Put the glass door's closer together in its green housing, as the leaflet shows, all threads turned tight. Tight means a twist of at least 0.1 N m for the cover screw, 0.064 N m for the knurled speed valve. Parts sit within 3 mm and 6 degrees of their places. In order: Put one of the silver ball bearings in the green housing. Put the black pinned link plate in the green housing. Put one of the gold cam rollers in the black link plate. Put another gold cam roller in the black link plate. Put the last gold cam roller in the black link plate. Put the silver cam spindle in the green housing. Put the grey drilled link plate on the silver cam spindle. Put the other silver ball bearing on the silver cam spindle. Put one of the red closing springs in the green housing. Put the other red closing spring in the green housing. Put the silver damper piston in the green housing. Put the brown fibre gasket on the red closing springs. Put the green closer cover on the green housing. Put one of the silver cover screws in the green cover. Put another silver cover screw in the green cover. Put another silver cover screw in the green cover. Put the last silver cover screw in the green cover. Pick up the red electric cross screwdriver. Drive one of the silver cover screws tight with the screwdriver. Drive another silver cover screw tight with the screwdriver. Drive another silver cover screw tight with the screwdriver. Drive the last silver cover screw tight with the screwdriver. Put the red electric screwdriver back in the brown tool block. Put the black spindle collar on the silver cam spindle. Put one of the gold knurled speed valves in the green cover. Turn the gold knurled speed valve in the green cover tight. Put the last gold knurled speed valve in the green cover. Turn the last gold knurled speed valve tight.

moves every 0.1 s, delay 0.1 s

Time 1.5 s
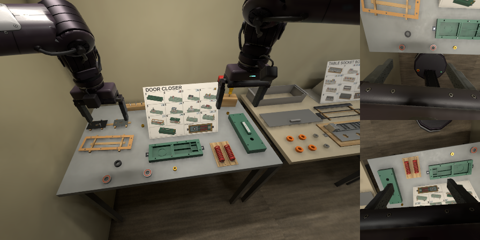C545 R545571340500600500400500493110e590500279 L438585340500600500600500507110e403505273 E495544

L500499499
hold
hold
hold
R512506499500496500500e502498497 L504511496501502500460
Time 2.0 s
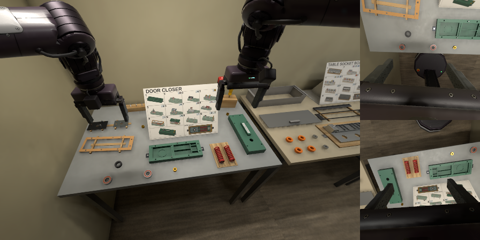C545 R545572340500600500400500493110e590499279 L438586339500600500600500507110e403504274 E495544

R525514501500491500500e508500494 L508525495502505500460
R536522502500488500500e516507494 L512536494503507500460
R542527501501485500500 L515542494504508500500
R544530498500483500500 L516546494505509500500e492526514
R544532495500483500500 L516547493505510500460e490533516
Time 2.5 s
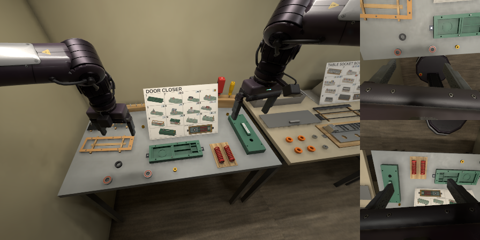C545 R562583341500600500404500472110e597502276 L444604337500600505600500496090e400510277 E495544

R540532492501482500500 L515546492505509499473e493533515
R538532489501482499500 L514546492505509499500
R535532485500482499500 L514546492504509499500
R532533481500481500500 L515546493504509499500
R529533479500481500500 L515546493505509499500e501534513
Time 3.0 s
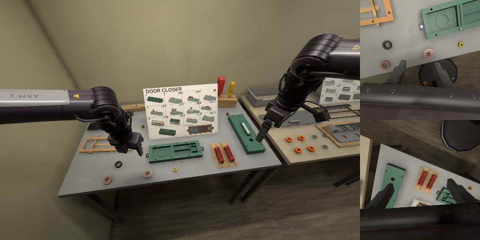C545 R584602335500600500420500440110e610511269 L452630334503599513598500478056e397526284 E495544

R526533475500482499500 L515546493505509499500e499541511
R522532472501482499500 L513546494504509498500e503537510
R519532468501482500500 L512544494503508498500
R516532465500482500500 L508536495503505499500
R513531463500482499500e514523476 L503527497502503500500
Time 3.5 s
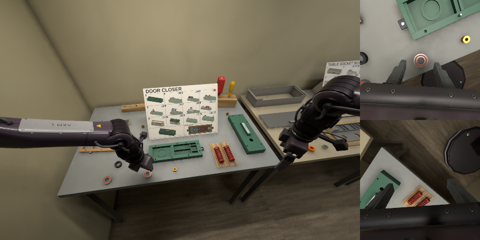C545 R596621321499600501446500416110e622524257 L460655331507598519593500463056e399544290 E495544

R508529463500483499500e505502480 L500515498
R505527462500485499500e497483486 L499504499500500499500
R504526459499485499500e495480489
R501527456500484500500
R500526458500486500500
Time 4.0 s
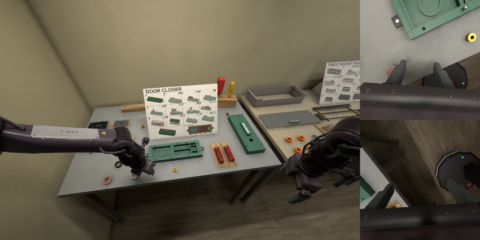C545 R600638300500600500475500403110e624524246 L461661331508598519592500461056e400549292 E495544

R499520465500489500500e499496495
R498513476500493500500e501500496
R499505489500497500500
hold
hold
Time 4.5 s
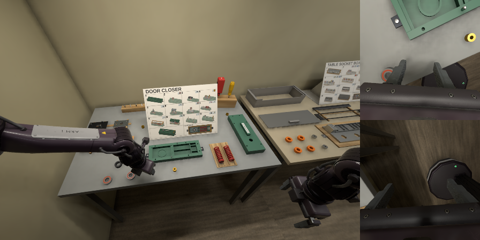C544 R599646288500600501490500401110e623520243 L461661331508598519592500461056e400549292 E495544

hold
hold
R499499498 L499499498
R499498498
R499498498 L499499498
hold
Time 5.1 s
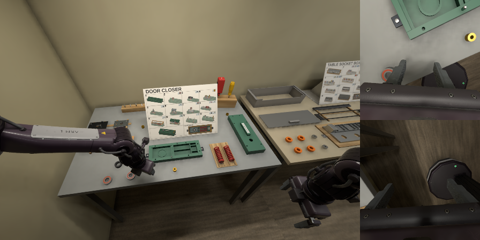C545 R599646288500600500490500401110e623520243 L460661331508598519592500461056e400549292 E495544

hold
L499499499
L496496499
L491489498498500501500
L481488496495500502500e489501492
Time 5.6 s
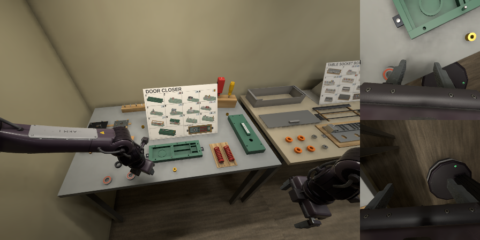C545 R599646287500600500490500401110e623520243 L459660330508598519592500461056e399549291 E495544

L467493495491500503500
L460499494489500504500
L462500495490500504500
L472505495493500503500
L485512497496500502500
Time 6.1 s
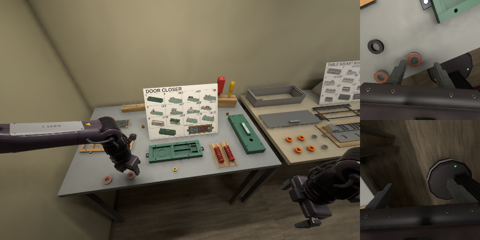C545 R600645288500600500490500401110e623519243 L442657329501600503592500461056e394547287 E495544

L494513498
L498506499
hold
hold
L499508500
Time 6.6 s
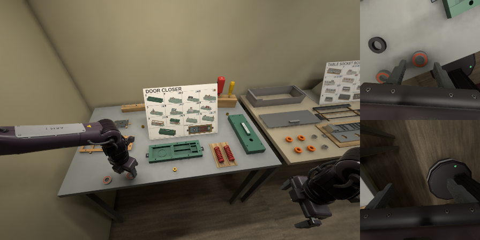C545 R599645287500600500490500401110e623519243 L440662328500600500592500461056e394549287 E495544

L499516500
L499516499
L499512499
L500506499
hold
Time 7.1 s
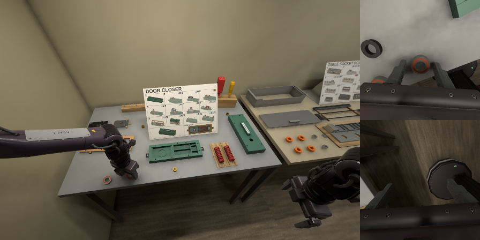C545 R599645287500600500490500401110e623519243 L439669328500600500592500461056e395553288 E495544

L499499499
L499500499500500500460
L499500499500500500460
L499499499500500500460
hold
L499499499500500500460
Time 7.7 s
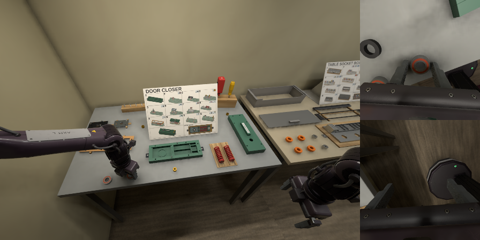C545 R599645287500600500490500401110e623519243 L439669328500600500592500461041e396554289 E495544

L499500499500500500464
hold
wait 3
L500488499
L500477499
L503472497
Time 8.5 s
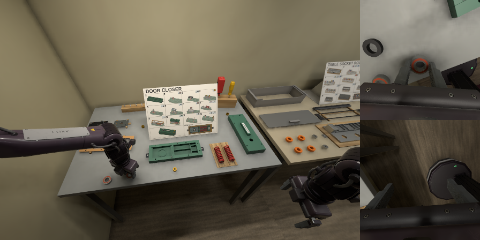C545 R599645287500600500490500401110e623519242 L440665328500600500592500461036e395553288 E495544

L507472494
L517478488
L527486482500501500500
L534489479e514495511
L536490478500501500500
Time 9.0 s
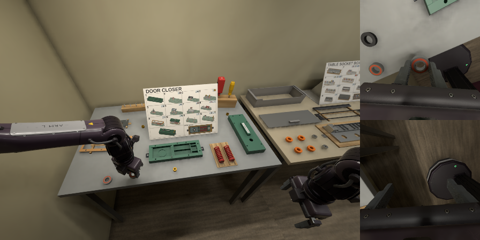C545 R600645287500600500490500401110e623520243 L449654322500600500592500461036e394548288 E495545

L531492481500502500500
L523495484
L512497491
L502498497
hold
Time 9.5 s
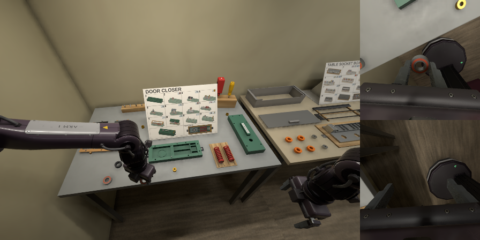C545 R599646287500600500490500401110e622520243 L461651315499600500591501459036e400547292 E495544

hold
hold
B505500501
B513500502
B521499503
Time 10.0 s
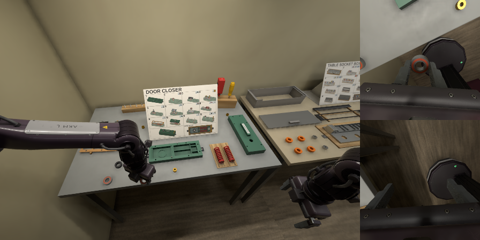C544 R599646288500600501490501401110e623520243 L461651316500600501591501459036e400547293 E495545

B529499504
B537499504
B542499505
B546499506
B548499507
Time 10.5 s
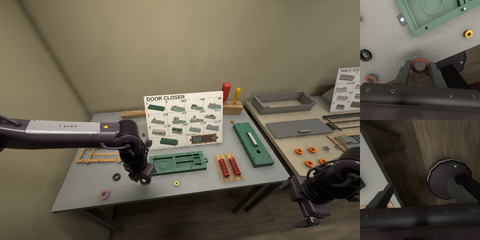C544 R599646288500600500490500401110e623520240 L461651315500600500591500459036e401547290 E495544

B549499507
B548499506
B545499506
B541499505
B535499505
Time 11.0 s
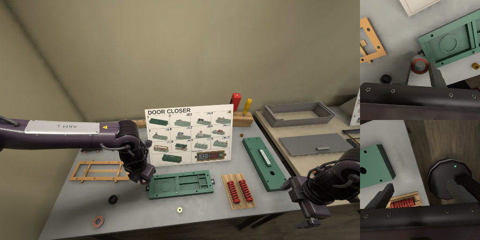C545 R599646287500600500490500401110e623520239 L461651314500600500591500459036e401547289 E495544

B529499504
B521499503
B512499501
hold
hold
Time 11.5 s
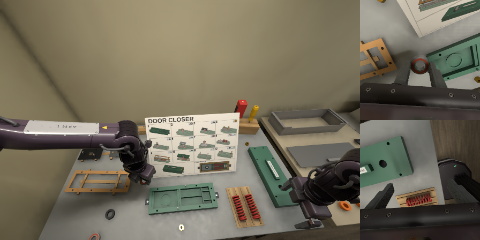C545 R599646286500600500490500401110e623519241 L462651314500600500591500459036e400547291 E495544

hold
hold
hold
hold
hold
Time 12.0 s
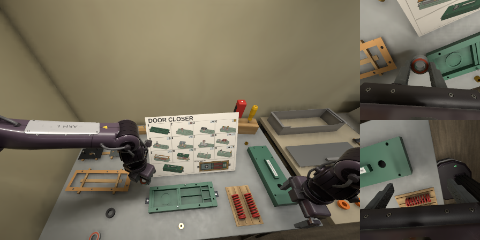C545 R599646288500600500490500401110e623520243 L461651315500600500591500459036e400547292 E495544

hold
hold
hold
L510501493
L522504486500501500500
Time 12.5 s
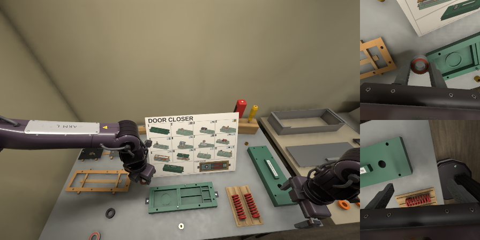C544 R599646288500600500490500401110e623520243 L462651315500600500591500459036e400547292 E495544

L532506480
L537507477500501500500
L536508478e530509515
L529509481500501499500
L517514488
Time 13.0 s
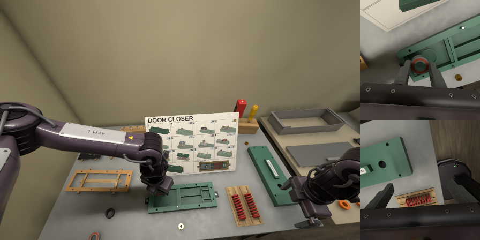C545 R599645287500600500490500401110e622519243 L480655304499600500590501457036e413551299 E495544

L506518494
L500512498
hold
hold
L500499499
hold
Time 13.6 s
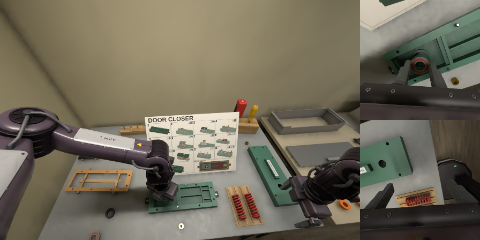C545 R599645287500600500490500401110e622519243 L483661302500600500590500457036e418556301 E495544

hold
L499503499498500502500
L499506498495500503500
L500507498494500503500
L500507498494500502500
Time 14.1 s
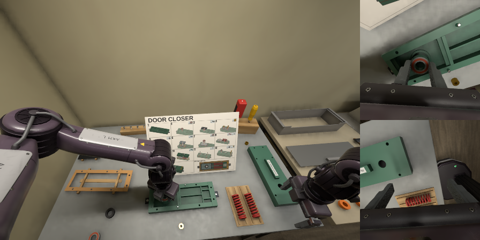C545 R599645288500600500490500401110e622519243 L483662302498600496590501457036e421557302 E495544

L500506498
L499506499
L499504500
L500501501
L500501501504500499500
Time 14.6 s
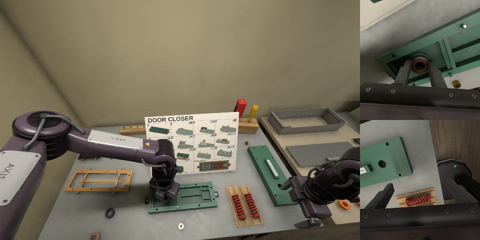C545 R599645287500600500490500401110e622519243 L484666302496599491590500457036e423560302 E495544

L500501499507500497500
L500501499507500497500
L499501499505500498500
L499500499
hold
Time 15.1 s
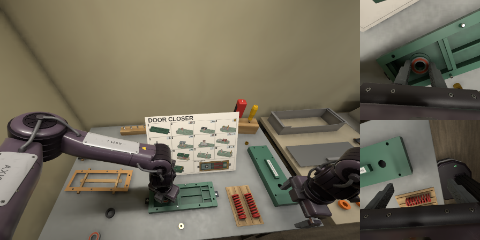C544 R599645288500600500490500401110e622519243 L484666302499600500590501457036e420560301 E495544

hold
hold
L499500499500500499511
hold
hold
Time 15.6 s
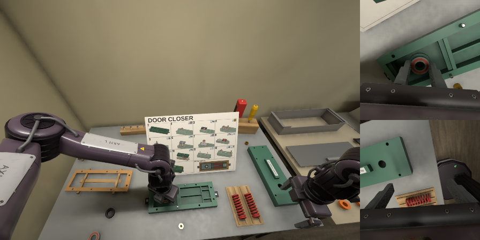C545 R599645288500600500490500401110e622519243 L484667302500600500590500457036e420560301 E495544

hold
hold
hold
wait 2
L498486500e500488501
L495473501500501500513
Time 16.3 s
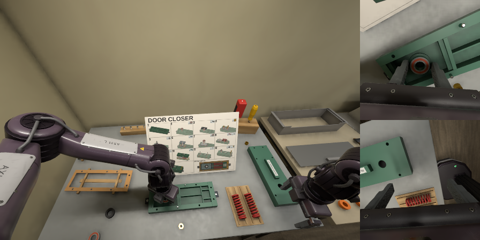C545 R599645287500600500490500401110e622519243 L483666302500600500590500457047e419560301 E495545

L485471507500505500500
L472476514500508501500
L462480520500511500500
L457484523500513500500
L455486525500513500500e472482483
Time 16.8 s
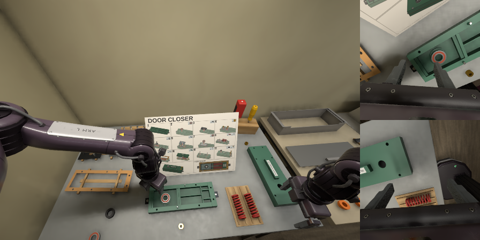C545 R599646287500600500490500401110e622520243 L470653310500600500583500445060e409549297 E495544

L455486525500513500500e474482482
L455485525500514500500e477485482
L455485525500514501500e480487483
L454486525500514501500e486488486
L454487525500514500500
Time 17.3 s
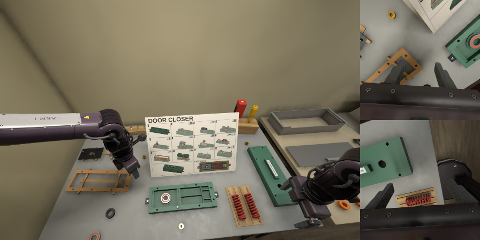C545 R599646288500600500490500401110e623520243 L446645324500600500566500425060e394541287 E495544

L454490525500513500500
L454494525500513501500
L453497526501514501500e495505496
L453499526501515500500e497506498
L453500525500514500500e500509502
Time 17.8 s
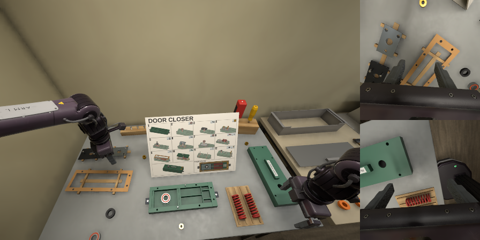C545 R599646287500600500490500401110e623520243 L421642339500600500544500410060e389538281 E495544

L454499526500514500500e504508506
L454499526500514501500e508509510
L455499525501514501500e512510513
L458502523501513500500e516511516
L462506521501512500500e519518518
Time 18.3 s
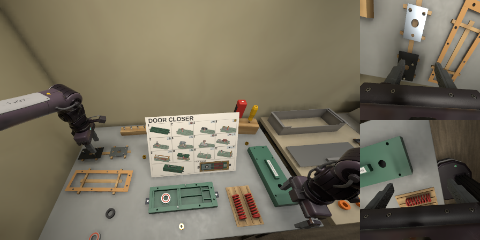C545 R600645287500600500490500401110e623519243 L396641354500600500519500402060e391542284 E495545

L475518514501508501500
L487531506500504501500
L495533501
L499529499
L500516499
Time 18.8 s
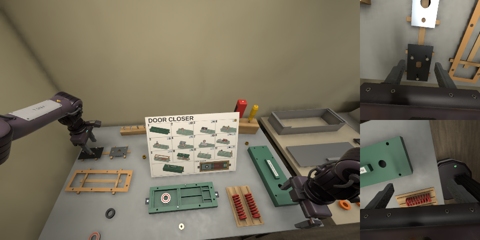C545 R600645287500600500490500401110e623519242 L386655360500600499508499400060e400554291 E495544

hold
L500499498501500500500
hold
hold
L500510499
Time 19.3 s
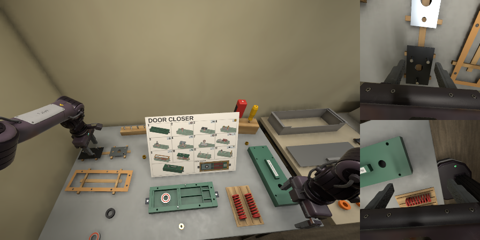C545 R600645287500600500490500401110e623519243 L386657360500600500508500400060e401556292 E495544

L500520499500501500500
L500521497
L500515498
L500507498
L500501498
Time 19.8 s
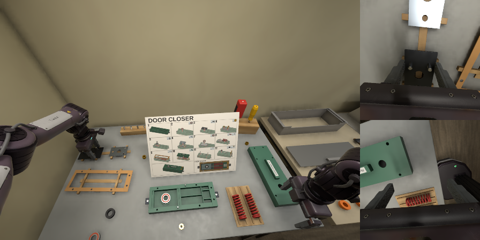C545 R600645287500600500490500401110e623519242 L386666360500600500507500400060e404563293 E495544

hold
L500499498500500500460
L500499498500500500460
L500500498500500500460
hold
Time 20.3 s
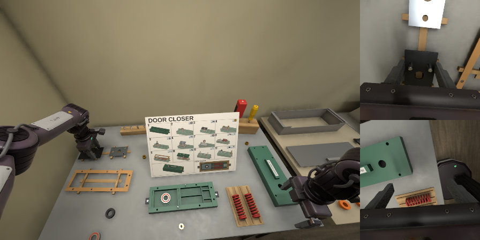C545 R600645287500600500490500401110e623519242 L386666360500600500507500400055e405563294 E495544

L501499497500500500460
L501499497500500500490
L500499498500500500490
L500499498500500500490
hold
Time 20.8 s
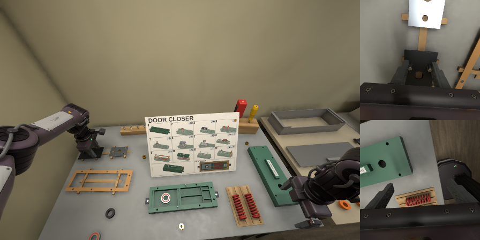C545 R600645287500600500490500401110e623519242 L386666360500600500507500400045e405563294 E495544

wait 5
L501499497
hold
hold
hold
L500485497
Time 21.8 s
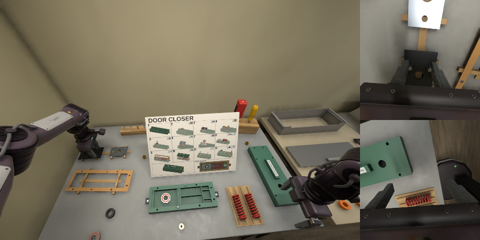C545 R600645287500600500490500401110e623519242 L386666360500600500507500400045e405563293 E495544

L500470497
L502457498
L506451496
L517454495
L528465493
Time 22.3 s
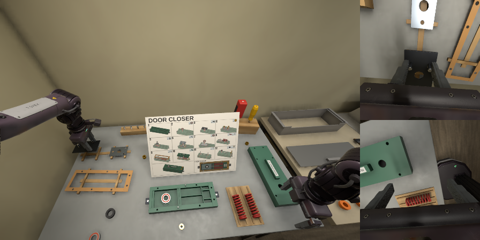C545 R600645287500600500490500401110e623519242 L388647359500600501508501400045e398551290 E495544

L539479490e495484495
L547491486e496490496
L550497483e497495497
L549498480e498498498
L547498478e500499500
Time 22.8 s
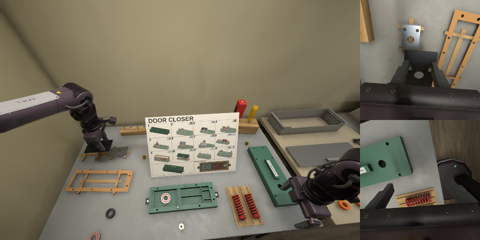C545 R600646287500600500490500401110e623520243 L412640352499600500507500400045e393544286 E495544

L546499476e502501502
L546499474e503502503
L545499473e504501504
L544500471e508501507
L543501471e509501508
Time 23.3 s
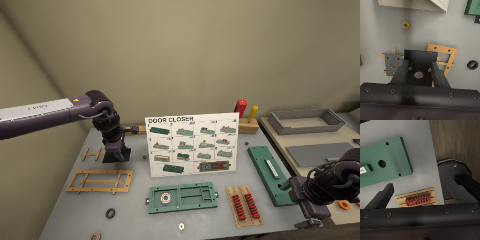C545 R599646287500600500490500401110e623520243 L437641339500600500508500400045e393544286 E495544

L542503470
L542505470
L542508469
L541509470
L541508470
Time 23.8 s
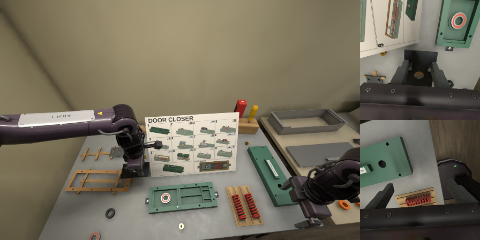C545 R599645287500600500490500401110e623520243 L461644322499600500508500400045e399546291 E495544

L541508470e528509516
L542508470e532507517
L542509472
L538512475
L531515480
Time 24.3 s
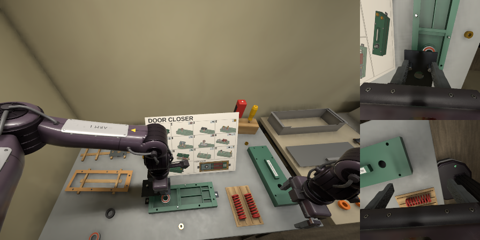C545 R599646287500600500490500401110e622520243 L484649307500600500507500400045e415552300 E495544

L519520487
L507522494
L500514498
hold
hold
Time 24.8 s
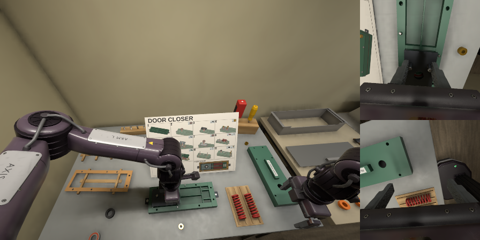C545 R599646287500600500490500401110e622520243 L492659302500600500507500400045e424560302 E495544

L500498499
L500499499500500501500
L497503499497500502500
L494508498495500503500
L495509498497500503500
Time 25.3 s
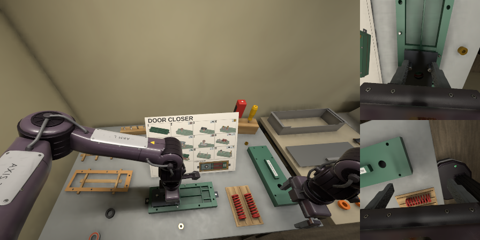C545 R599646287500600500490500401110e622520243 L491660302498600497507497400045e425560303 E495544

L498506498
L500503500
L502500502
L501500501502500499500
L500501500504500497500
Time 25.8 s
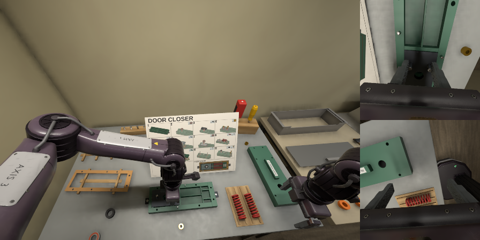C545 R599646287500600500490500401110e622520243 L491663303496600496507496400045e428562303 E495544

L500501499504500497500
L500500499
L500500499501500499500
hold
hold
